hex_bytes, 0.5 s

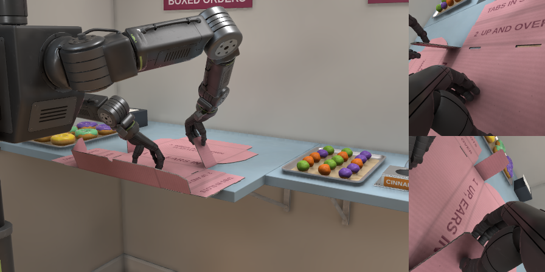R -19 337 1418, 18 96 21, -74 0 67, 24, tips 13 20 104, 18 56 105, 3 56 105, -10 57 102, -24 57 92. L -170 396 1311, -4 100 -1, -93 -4 -37, 60, tips 13 -3 105, 17 -76 106, 3 -74 105, -10 -76 102, -23 -78 91. Base. Camera 1262, 0 22 98, 100 0 0

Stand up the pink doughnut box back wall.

7F96877D97E376D7BAE9480184D80180078D80280079E80180079780180378C8018047FF7FF80080080037A8008008008008008007FE7E47FC800800800800800800800800800
